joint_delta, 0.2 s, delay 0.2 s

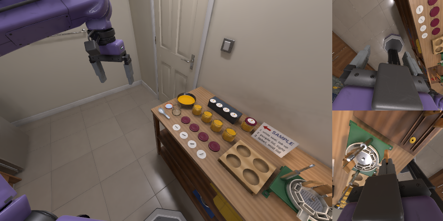R joints 146 19 -78 116 57 -54 2, 154 -621 198, -1 -1 -100, -99 13 1, 5. L joints 151 34 49 82 -1 -123 75, 494 227 482, 0 0 -100, 0 -100 0, 94. Torso joints 810. Base. Camera 131 9 708, 70 8 -71, 11 -99 0

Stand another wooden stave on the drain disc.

R522390633453432432400495 L500499500499502499501500 B500500500
